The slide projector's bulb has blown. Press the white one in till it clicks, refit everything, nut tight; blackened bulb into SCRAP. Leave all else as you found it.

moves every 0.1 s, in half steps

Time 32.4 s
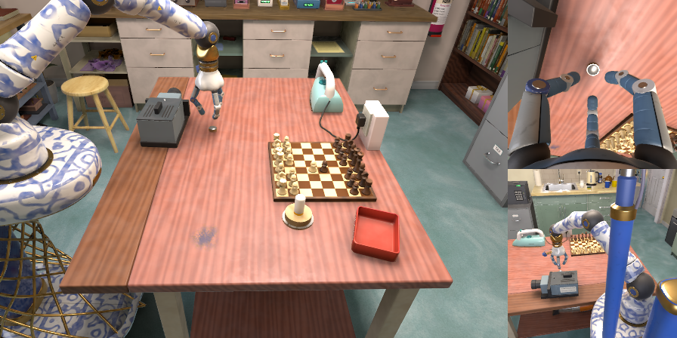C538 R470636508501600500600499496043t500470646i526515647m474515647e412540463

R484398496
R469400492
R444422485
R419452477
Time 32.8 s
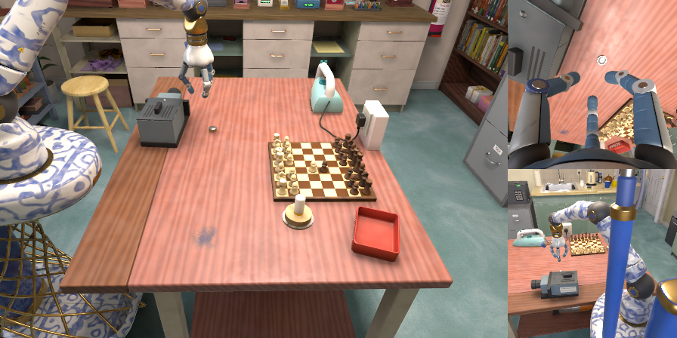C538 R463618507501600500600499496044t500470646i526515647m474515647e403528458

R408478474
R408492474
R414500476
R423504478
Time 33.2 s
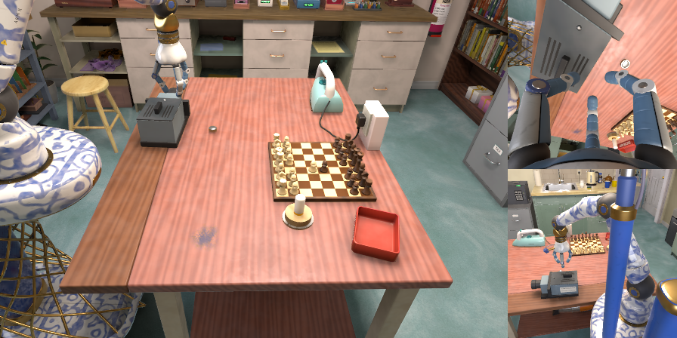C538 R442616501501600501600499496044t500470646i526515647m474515647e390517451

R436508480
R448510485
R462514490
R478516494
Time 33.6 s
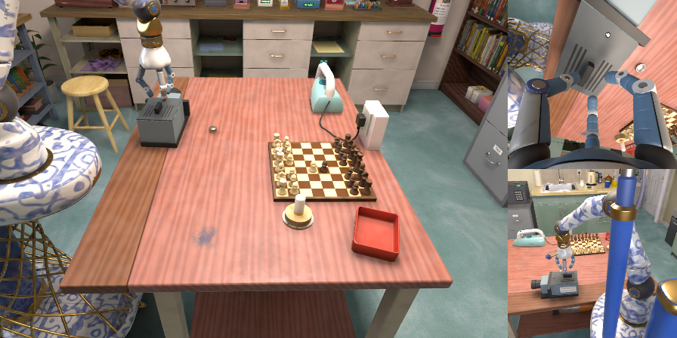C538 R432618498501600500600499496044t500470646i526515647m474515647e384513447

R489514497
hold
hold
R500500500
hold
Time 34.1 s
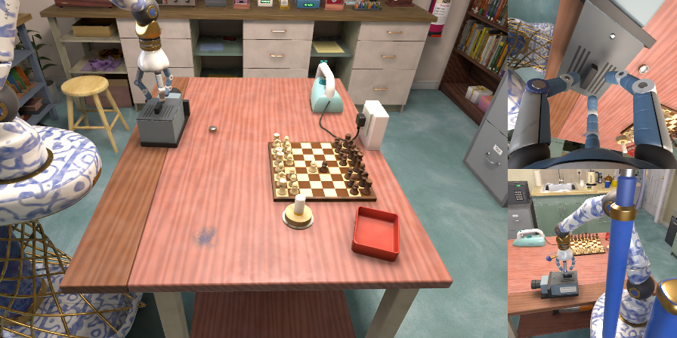C538 R431620498500600500600500496044t500470646i526515647m474515647e384513448

R500508500
R501520498
R501528498
R499530498
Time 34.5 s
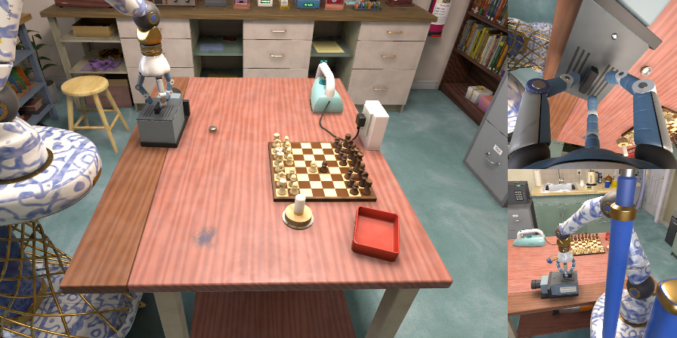C538 R431624497500600500600500496044t500470646i526515647m474515647e385514449

R500526500t500505500i494497500m505497500
R500520500t500511500i490494500m510494500
R499514498t500511500i489494500m510494500
Rt500511500i490494499m510494500
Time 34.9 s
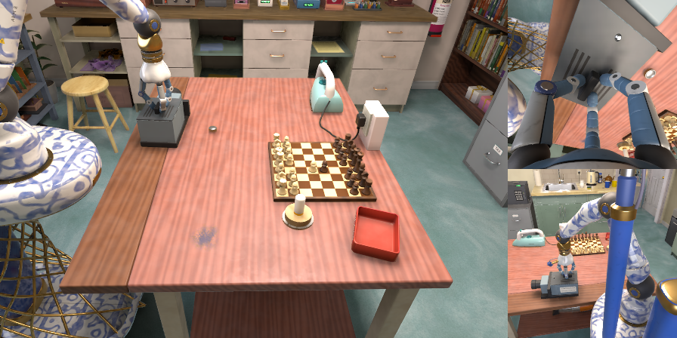C538 R431628497500600500600500496026t500479646i519511647m482511647e387515450

R500500500t500503499i494497498m505497498
Rt500506497i490494495m509494495
Rt500511494i487491492m513492492
hold
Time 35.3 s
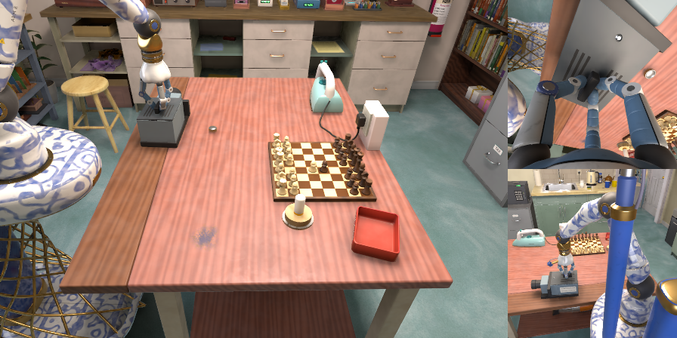C538 R431628497500600500600500496013t500482646i510508645m489508644e387515451

Rt500513494i492492495m508493495
Ri495492496m504493497
Rt500511495i492493494m507493495
hold
R500498500
R500492500
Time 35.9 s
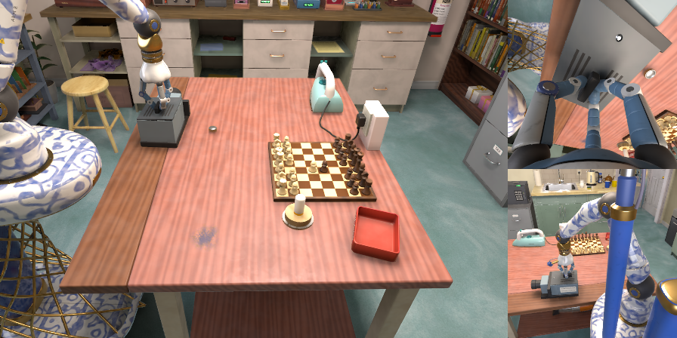C538 R431628497500600500600500496009t500483646i507508643m493508643e387515450

R500484500
R500476500
R500470500
R500468500
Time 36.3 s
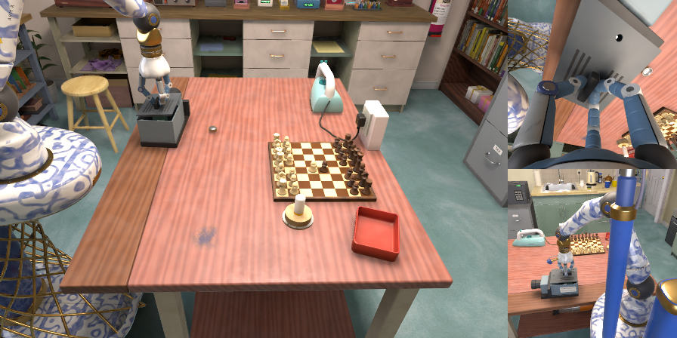C538 R431623497500600500600500496009t500483646i507508643m493508643e385514449

R500472500
R500484500
hold
R500498500
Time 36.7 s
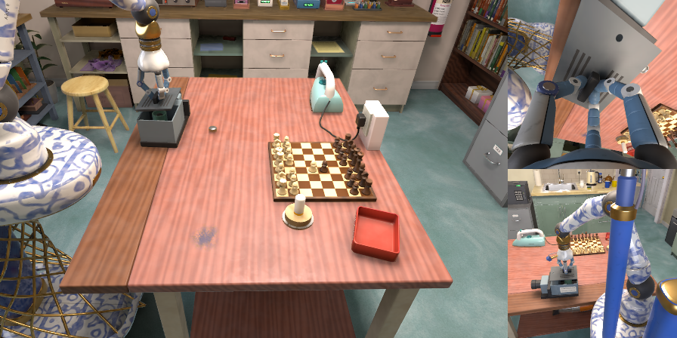C538 R431620497500600500600500496009t500483646i507508643m493508643e384513447

hold
R503498497
R518492489499498502500
R535486478
R554486464501500504500
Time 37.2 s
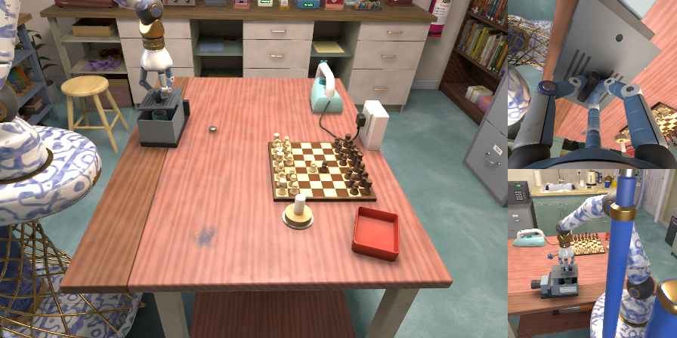C538 R433618496499600500600501497009t500483646i507508643m493508643e385513447

R569488451502502506500
R584494443500500506500
R591498439500500506500
R592500437500500506500
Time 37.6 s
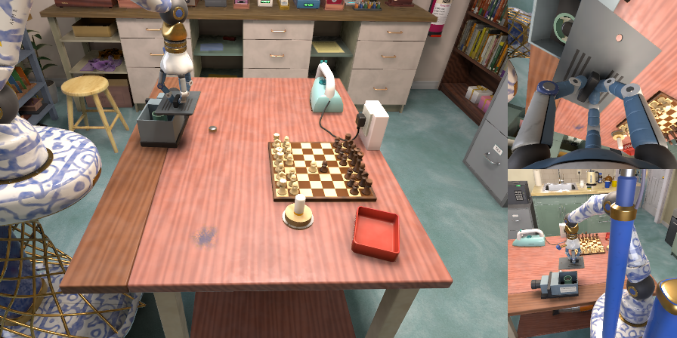C538 R452616484494600500600506496009t500483646i507508643m493508643e394517445

R589506440499500504500
R573534450
R550564465
R526586482
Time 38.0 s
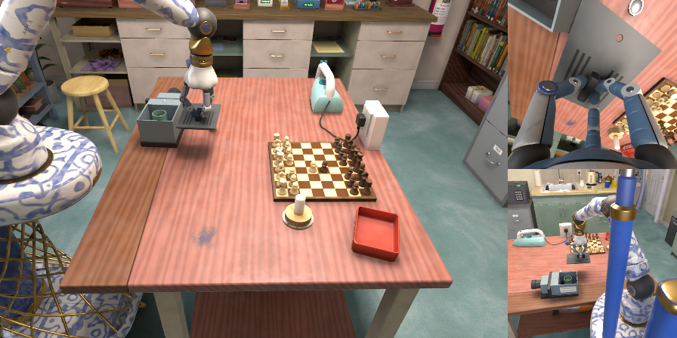C538 R466621474492600500600508496009t500483646i507508643m493508643e406524444

R509594493
R499590498
R498578501
R498564501
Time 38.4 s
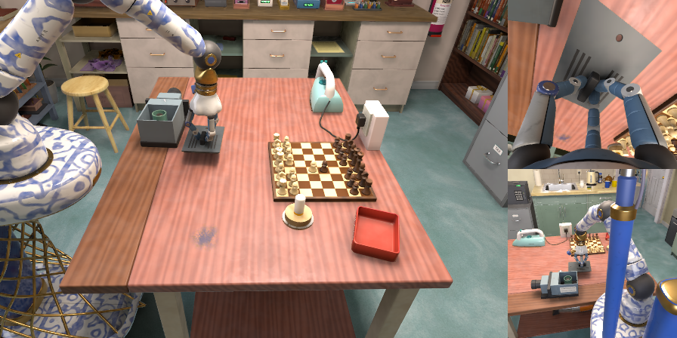C538 R468643472492600499600508496009t500483646i507508643m493508643e414531447

R498552501i494493496m506493496
R498538501t500505497i500496498m500496498
R498526501t500495500i511502502m490503502
R500514500t500489501i518507504m482507504
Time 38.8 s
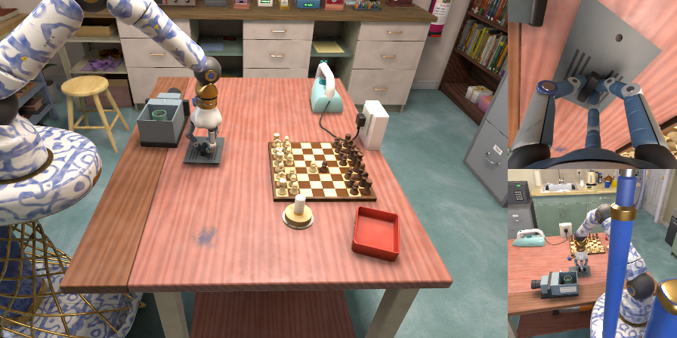C538 R468652472492600500600508496012t500481646i508508643m492508643e417536448

Rt500488501i519508504m481508504
hold
Rt500497500i509505501m491504501
Ri507504501m493503501
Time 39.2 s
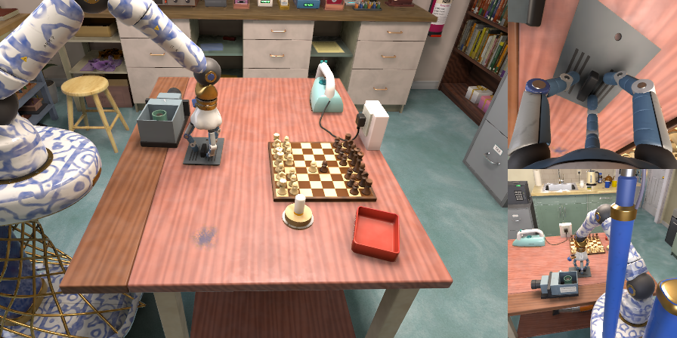C538 R468652472493600500600507496042t500470647i524514646m476514646e417536448

hold
R500498500
R500482500i504502502
R500462500t500496500i506503501m495504501
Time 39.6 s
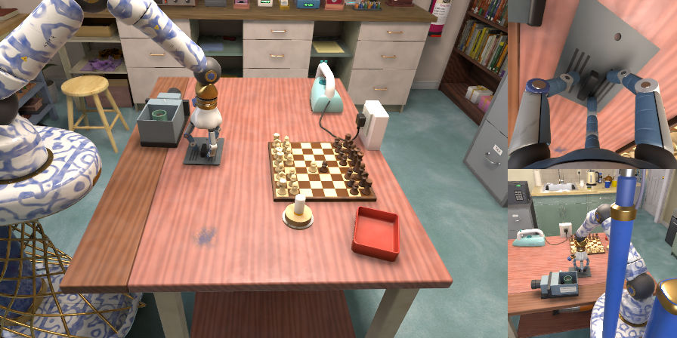C538 R468651472493600500600507496049t500470647i529517647m471516647e417535448

R498438499t500493500m496503500
R498420501499500498500i502501499m498502500
R493406504501500496500
R482404511
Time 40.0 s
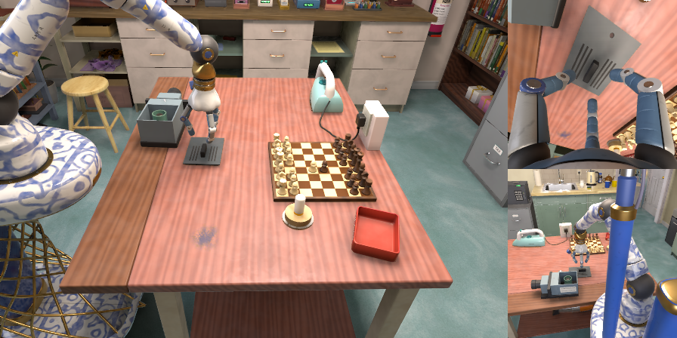C538 R468637472494600500600506496058t500464647i533519647m468519647e409527445

R459416526499500498500
R439438540499500498500
R420466549499500498500
R413488553499500498500
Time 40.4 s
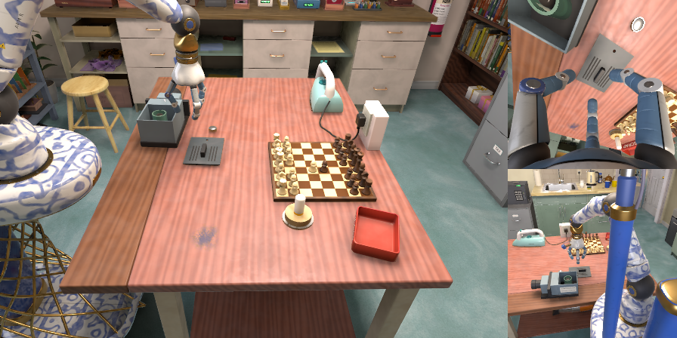C538 R456621480497600500600503496058t500463647i532518646m468519647e397518445

R415498553499500498500
R424500548499500498500
R433504542499500498500
R437506536
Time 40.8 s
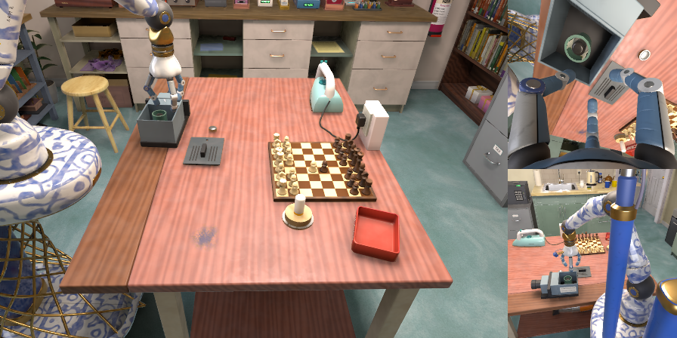C538 R439621491499600500600501496058t500463647i532518646m468519647e388514447

R450510529
R463514523500500500500
R475520515
R488518508
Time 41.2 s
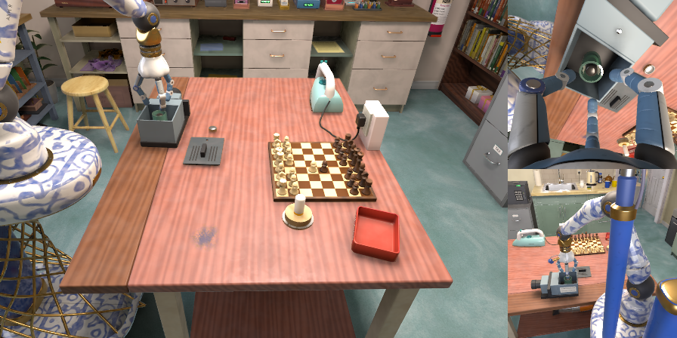C538 R430624496500600499600500496058t500463647i532518646m468519647e385514448

R495512504502500499500
hold
hold
hold
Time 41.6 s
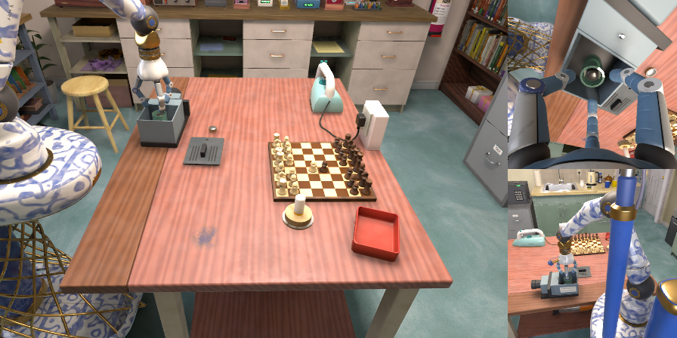C538 R430626496500600500600500496058t500463647i532518646m468519647e385514449

R501514498
R499528498
R500532500
R500530500t500503500i498499500m503498500
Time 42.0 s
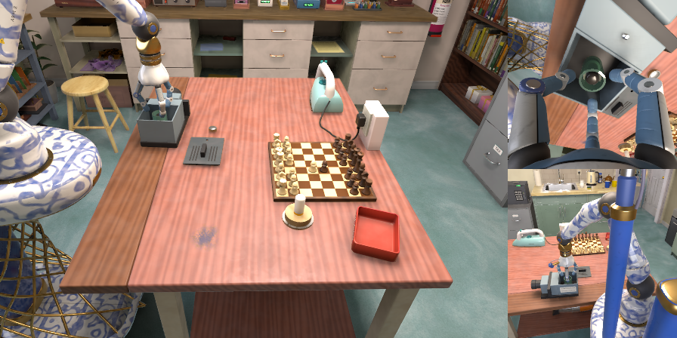C538 R430630496500600500600500496058t500463647i532518646m468519647e387516451

R499524498t500505500i493496500m505497500
R499518498t500505500i495497500
Rt500505500i496498500m505497500
R500502500t500505500i496498500m505497500
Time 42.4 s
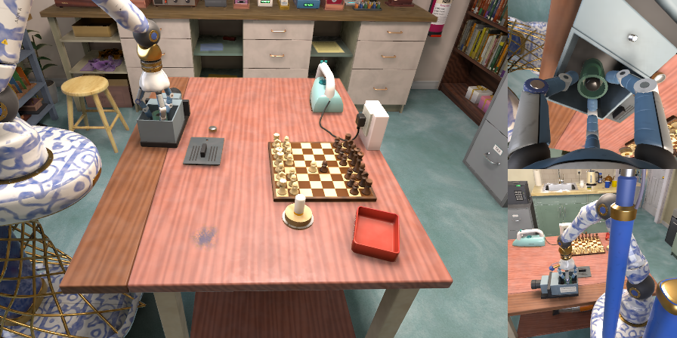C538 R430635496500600500600500496047t500468647i527516646m473516647e389517452

Rt500502499i497498499m503498499
Rt500505498i492496497m507496497
Rt500508497i489493496m511494496
hold
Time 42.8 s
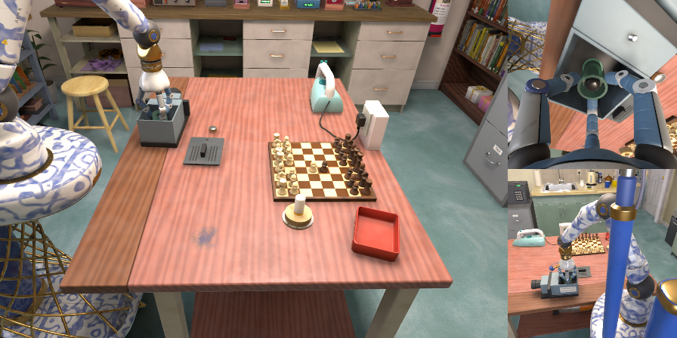C538 R430635496500600500600500496041t500471646i525514646m476514646e389517452

Rt500508498
hold
hold
R500482500
R500464500
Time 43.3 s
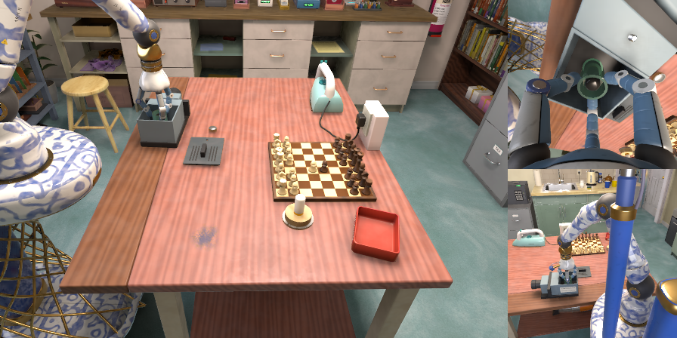C538 R430633496500600500600500496041t500471646i525514646m476514646e388516452

R500446500
R500434500
R500430500
R500434500498498501500
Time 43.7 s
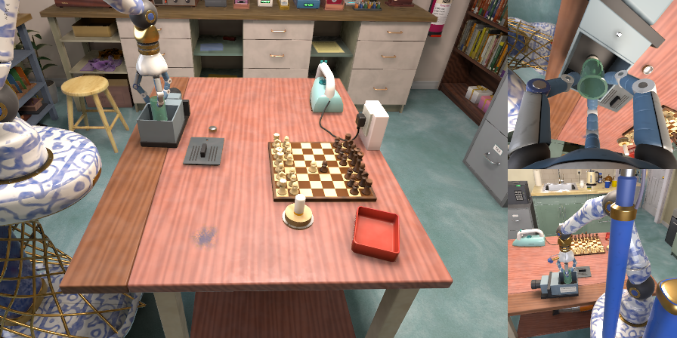C538 R430620496500600501600500496041t500471646i525514646m476514646e383513447

R500444500
R500454500
R500474500
R500490500
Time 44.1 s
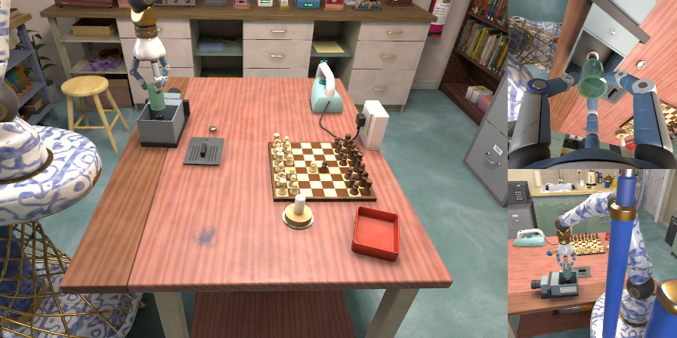C538 R430610496500600500600500497041t500471646i525514646m476514646e380511444

hold
hold
R498496480
R499492459
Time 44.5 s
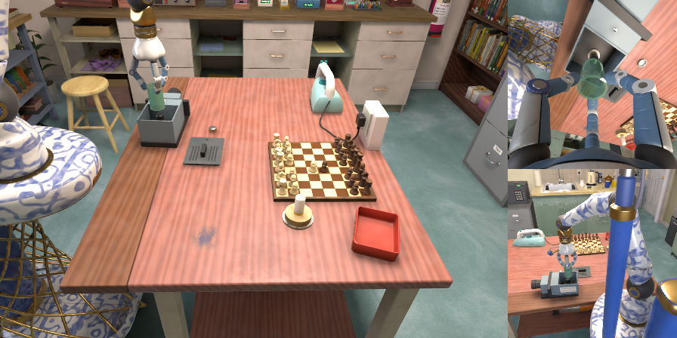C538 R429610493500600500600500497041t500471646i525514646m476514646e379510443

R499490436
R500492419
R498494405
R498500397
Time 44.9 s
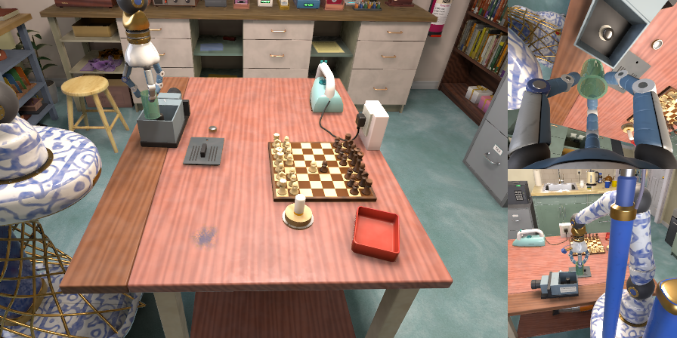C538 R429609475500600500600500497041t500471646i525514646m476514646e373507434

R498522405500500500500i490493496m508494496
R499548421
R499572452
R501584481
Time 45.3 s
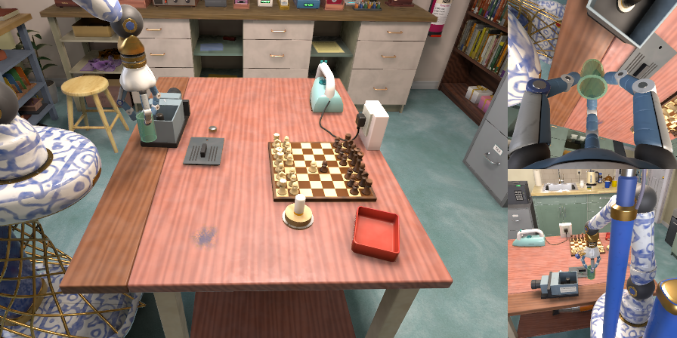C538 R429621461500600501600500497040t500471646i525514646m476513646e372506431

R501582498
R500572500500500500500
R498560499
R500548500t500506498i493495498m506497498
